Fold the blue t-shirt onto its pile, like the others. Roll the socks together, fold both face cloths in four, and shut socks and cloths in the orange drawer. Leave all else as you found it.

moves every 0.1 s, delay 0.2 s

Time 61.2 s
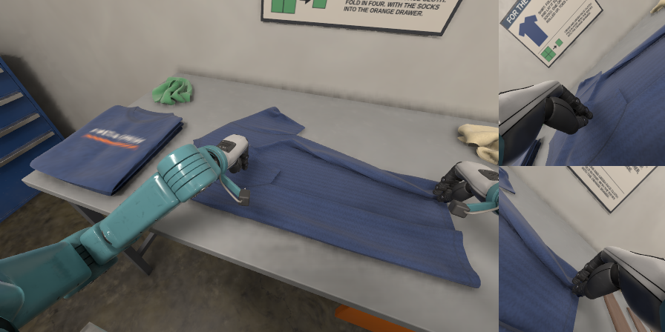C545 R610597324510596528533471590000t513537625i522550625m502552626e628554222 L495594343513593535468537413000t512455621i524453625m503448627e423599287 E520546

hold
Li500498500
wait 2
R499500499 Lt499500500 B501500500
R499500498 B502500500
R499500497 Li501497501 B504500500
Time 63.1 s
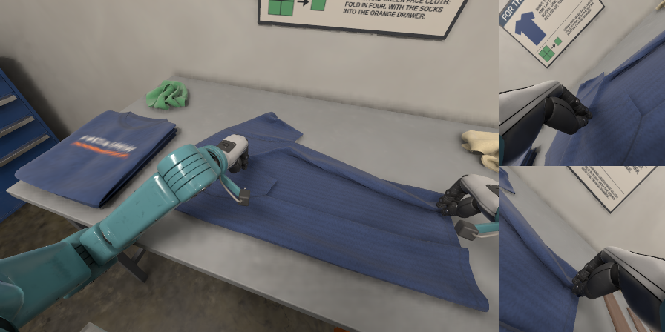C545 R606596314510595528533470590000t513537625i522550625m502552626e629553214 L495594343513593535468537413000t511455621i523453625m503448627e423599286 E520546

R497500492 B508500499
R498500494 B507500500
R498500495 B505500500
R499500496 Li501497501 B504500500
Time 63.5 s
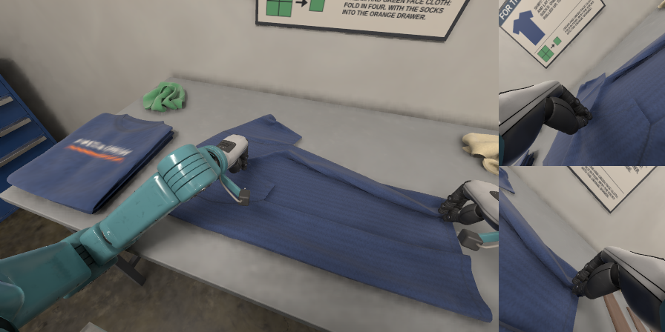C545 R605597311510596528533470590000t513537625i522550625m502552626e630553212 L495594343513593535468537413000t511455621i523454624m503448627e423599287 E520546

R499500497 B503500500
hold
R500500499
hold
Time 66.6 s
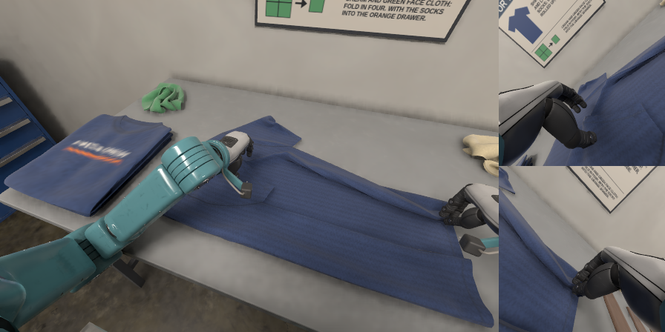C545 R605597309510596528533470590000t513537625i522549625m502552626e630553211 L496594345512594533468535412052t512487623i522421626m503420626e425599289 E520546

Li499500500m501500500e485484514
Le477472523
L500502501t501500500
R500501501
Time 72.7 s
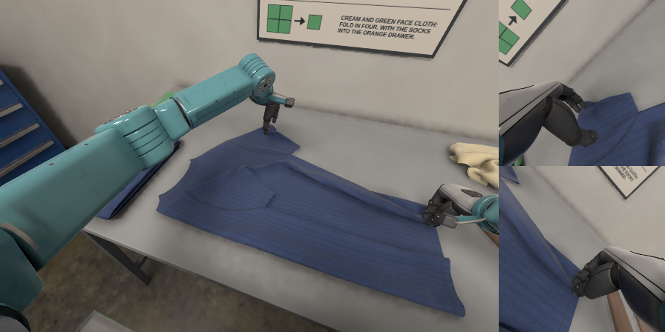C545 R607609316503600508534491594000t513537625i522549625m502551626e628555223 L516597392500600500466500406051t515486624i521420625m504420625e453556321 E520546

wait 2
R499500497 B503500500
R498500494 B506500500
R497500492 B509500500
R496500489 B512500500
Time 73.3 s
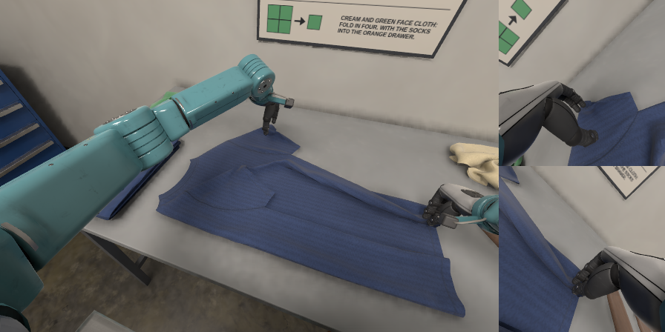C545 R607609316503600508534491593000t513537625i522549625m502551626e629555223 L516597392500600500466500406051t515486624i521420625m504420625e452556321 E520546

R496500487 B513500500
R496501488 B513500499
R496500489 B512500499
R496500490 B510500500
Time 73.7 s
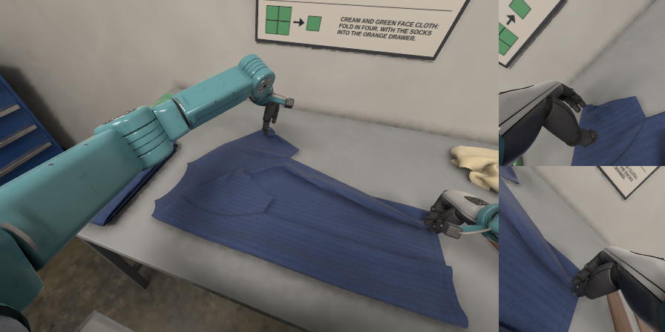C545 R605609310504600508534491593000t513537625i522549625m502551626e630555219 L516598391500600500466500406051t515486624i521420625m504420625e453556322 E520546

R497500493 B507500500
R499500496 B504500500
R500500498
hold
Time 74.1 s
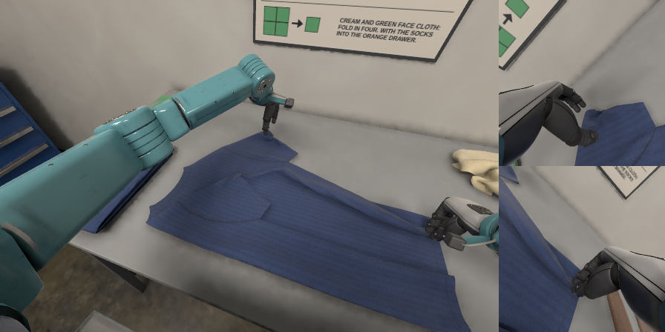C545 R604609307504600508534491594000t513537625i522549625m502551626e630554216 L516598391500600500466500406051t515486624i521420625m504420625e452556321 E520546

hold
hold
L500500500
hold
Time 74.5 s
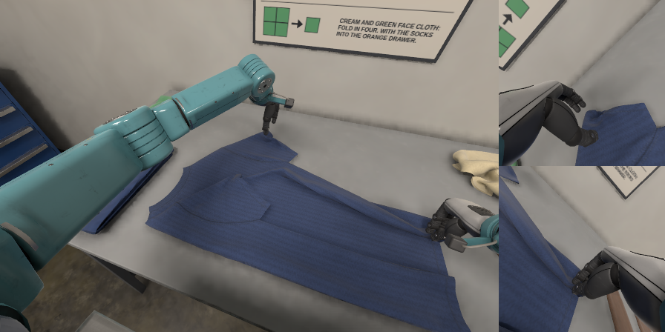C545 R604609307503600508534491593000t513537625i522549625m502551626e630554216 L516597391500600500466500406051t515486624i521420625m504420625e452556321 E520546

hold
R500499500 L500502500e502505499
Re501503500 L501507500e505517498
R500499500e503506500 L501512500e506527498
Re504509501 L501516500e506533499
Re504510501 L500515501e506533499
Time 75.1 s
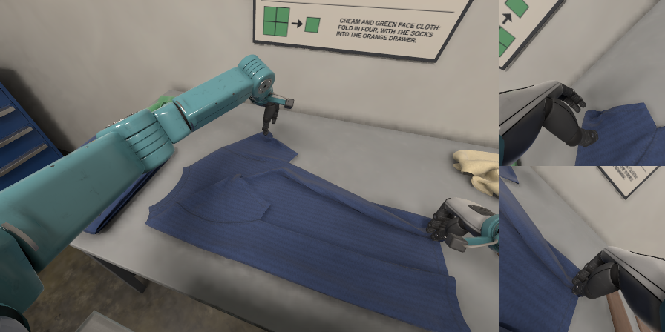C545 R603608306503600508534491593000t513537625i522549625m502551626e630554216 L516598391500600500466500406051t515486624i521420625m504420625e454561320 E520546

R500500500e503510501 L499514500e506530499
Re503508501 L500510499e507525498
R500501500 Le508518497
R500500500
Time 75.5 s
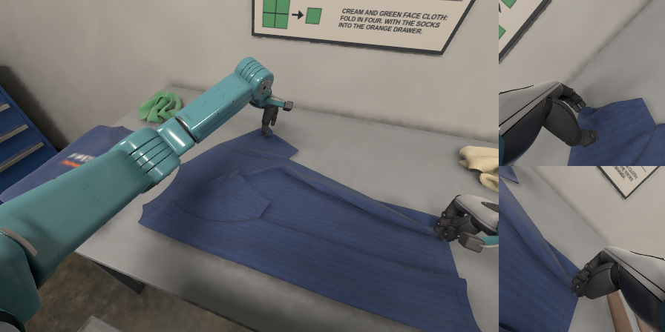C545 R602602304503600508534491593000t513537625i522549625m502551626e630552213 L515598389500600500466500406051t515486624i521420625m504420625e454565317 E520546

hold
hold
hold
L500504504
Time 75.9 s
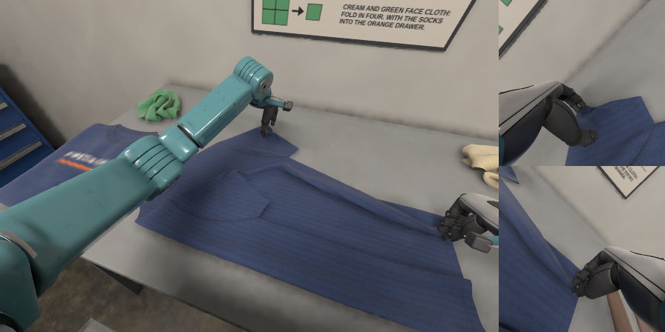C545 R602600303504600508534491593000t513537625i522549625m502551626e630551213 L515597388500600500466500406051t515486624i521420625m504420625e456568316 E520546

L499508507
L499511508
L499513508
L500513505
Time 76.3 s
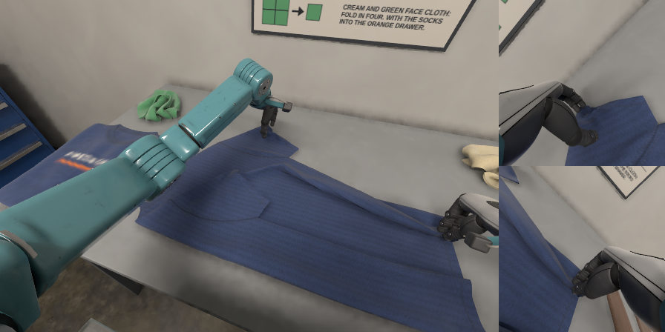C545 R602600303503600508534491593000t513537625i522549625m502551626e630551213 L514599389500600500466500406051t515486624i521420625m504420625e457568316 E520546

L500512502
L499510501
L499509501
L500507500
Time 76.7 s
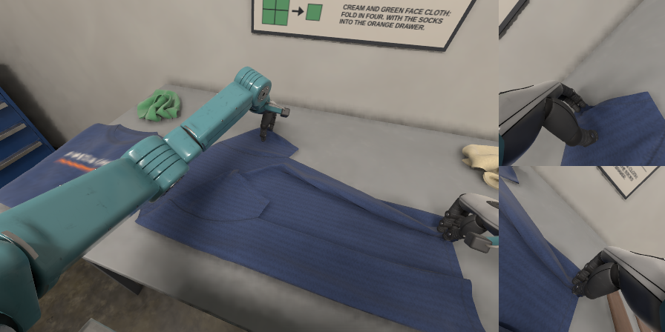C545 R602600303503600508534491593000t513537625i522549625m502551626e630551213 L514604391500600500466500406051t515486624i521420625m504420625e458568315 E520546

L500505500
hold
Lm500499500
Li500499500
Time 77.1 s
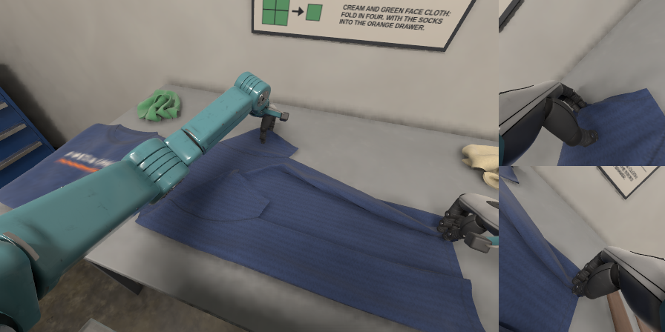C545 R602600303503600508534491593000t513537625i522549625m502551626e630551213 L514606392500600500466500406051t515486624i521420625m504420625e458569315 E520546

hold
Lt500497500i500502500m500502500
Lt500495500i500505500m500505500
hold
Lt500495500i500505500m500504500
Li500505500m500504500
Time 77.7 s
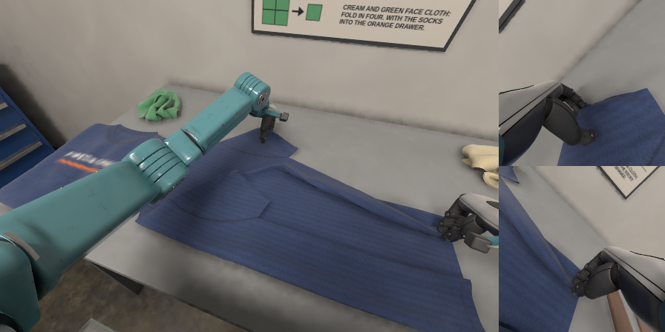C545 R602600303503600508534491594000t513537625i522549625m502551626e630551213 L514606392501600501466501406045t515483624i521423625m504424625e458569315 E520546

Lt500496500m500504500
Lt500496500i500505500m500504500
Lt500496500m500504500
Lt500496500i500505500m500504500
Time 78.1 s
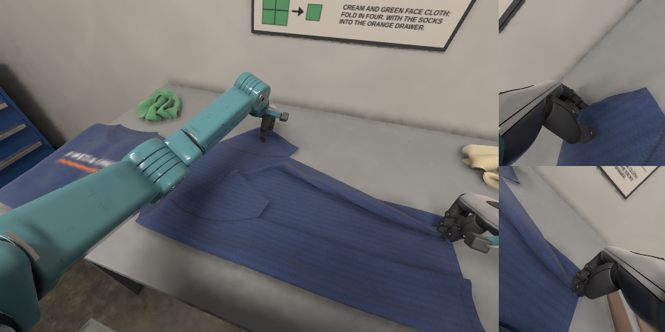C545 R602600303503600508534491593000t513537625i522549625m502551626e630551213 L514606392501600501466501406037t515479624i521427625m504428625e458569315 E520546

Lt500496500i500505500m500504500
Lt500496500m500504500
Lt500496500i500505500m500504500
Lt500495500i500505500m500504500
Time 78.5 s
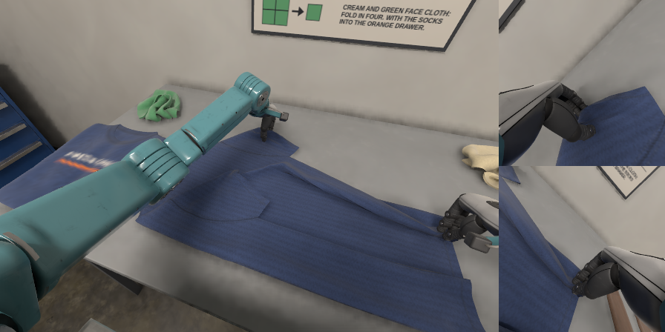C545 R602600303503600508534491593000t513537625i522549625m502551626e630551213 L514606392501600501466501406028t515475624i521431625m504433625e458569315 E520546

Lt500495500i500505500m500504500
Lt500495500i500505500m500504500
Lt500495500i500505500m500504500
Lt500495500i500505500m500504500
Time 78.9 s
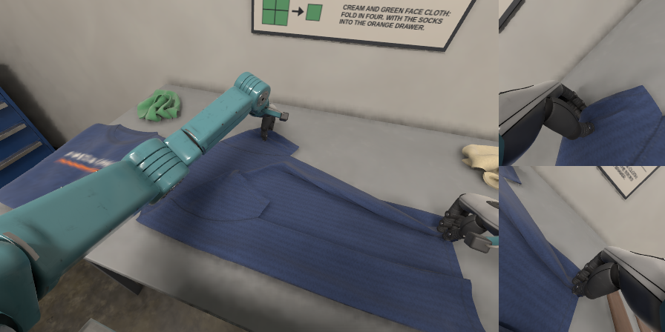C545 R602600303503600508534491593000t513537625i522549625m502551626e630551213 L514606392501600501466501406020t515471625i521436625m504437625e458569315 E520546

Lt500495500i500505500m500504500
Lt500494500i500506500m500505500
Lt500494500i500506500m500505500
Lt500493499i500506500m500505500
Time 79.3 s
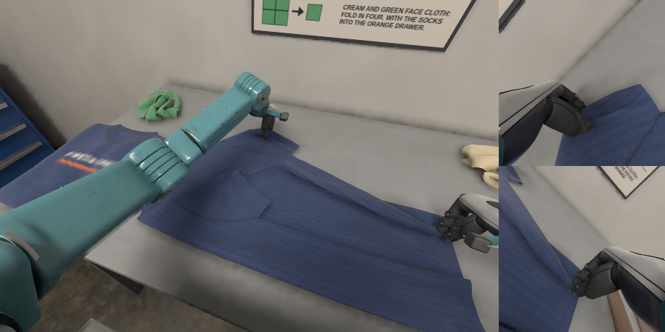C545 R602600303503600508534491593000t513537625i522549625m502551626e630551213 L514606392501600501466501406009t516466625i521442626m504443625e458569315 E520546

Lt500493499i500506499m500505500
Lt500492499i500507499m500505500
Lt500497499i500503499m500506499
Lt500495499m500502499
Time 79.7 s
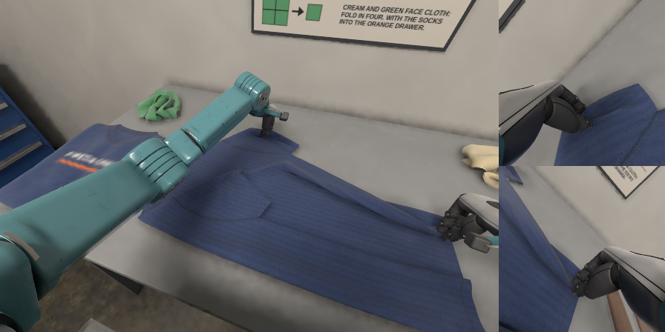C545 R602600303503600508534491593000t513537625i522549625m502551626e630551213 L514606392501600500466501406001t515463626i522447626m504447626e458569315 E520546

Lt501479493i498512495m500507497
Lt503464484i498520490m501511494
Lt506455475i497527485m501514491
Lm501514492
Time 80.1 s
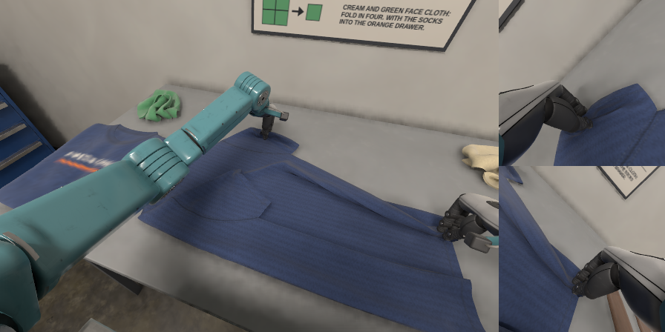C545 R602600303503600508534491593000t513537625i522549625m502551626e630551213 L514606392500600500466500406000t515463626i520449626m504450626e458569315 E520546

Lt506456476
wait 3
L499500498500500500500
L497496497501500500500
L496491497502500500500
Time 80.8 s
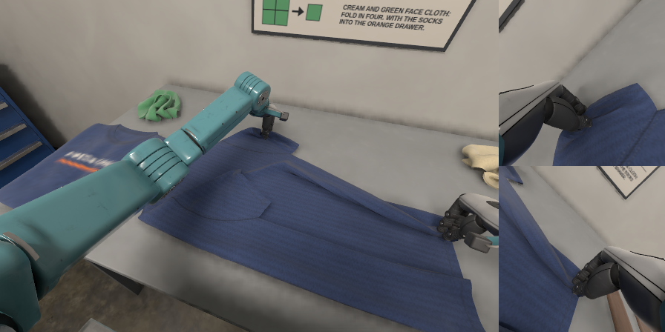C545 R602600303503600508534491593000t513537625i522549625m502551626e630551213 L514606392500600500466500406000t515462625i521448626m505451625e458569315 E520546

L496486497502500499500
L496484496502500499500
L495484496502500499500
L495484496
